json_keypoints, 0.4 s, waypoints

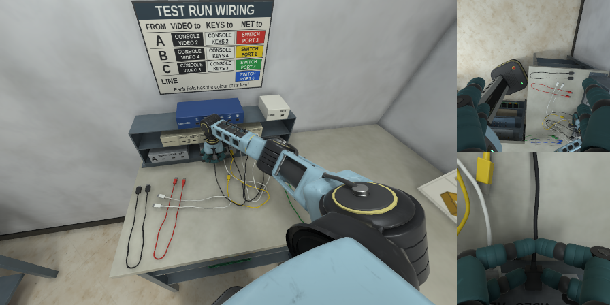R 593 -334 38, 2 -1 -100, 46 89 0, 0, tips 19 -4 109, 19 7 109, -19 14 108, -19 -15 108. L 501 277 574, 0 0 -100, 90 -43 0, 112, tips 19 66 131, 19 -66 131, -19 -66 131, -19 66 131. Base. Head -38 45. Camera 120 -51 646, 55 -44 -71, -62 -79 0
{"right": {"points": [590.6, -332.6, 157.7, 588.6, -342.5, 37.8, 597.8, -324.8, 37.8], "thumb": [18.6, -4.3, 109.2], "index": [18.6, 7.2, 109.2], "middle": [-18.6, 14.4, 107.6], "ring": [-18.6, -15.2, 108.0]}, "left": {"points": [501.3, 277.0, 694.1, 560.7, 248.7, 574.1, 441.5, 304.7, 574.1], "thumb": [18.6, 66.1, 131.1], "index": [18.6, -66.1, 131.0], "middle": [-18.6, -66.1, 131.0], "ring": [-18.6, 66.1, 131.0]}, "base": [0.0, 0.0, 0.000], "head": [-0.664, 0.785]}

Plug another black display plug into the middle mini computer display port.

{"right": {"points": [589.8, -332.1, 158.7, 582.8, -352.8, 38.7, 602.7, -314.2, 38.8], "thumb": [18.6, -20.8, 109.0], "index": [18.6, 21.2, 109.0], "middle": [-18.6, 21.0, 109.0], "ring": [-18.6, -20.8, 109.2]}, "left": {"points": [500.6, 277.5, 694.2, 560.1, 249.1, 574.2, 440.9, 305.1, 574.1]}, "base": [0.1, 0.0, 0.000]}
